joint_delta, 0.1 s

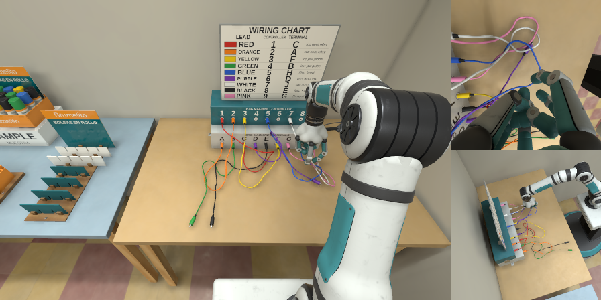R joints 11 25 93 -6 71 -138, 571 -125 973, -17 -6 -98, -62 78 6, 27, tips 0 25 105, 26 -9 147, 16 23 147, 4 -11 125, 23 9 79. Torso joints 608. Base. Head 0 45. Camera 24 186 1557, 71 0 -71, 0 -100 0

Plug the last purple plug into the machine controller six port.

R483496530479455374508t500503495i500500500m500500500r508494488l498498513
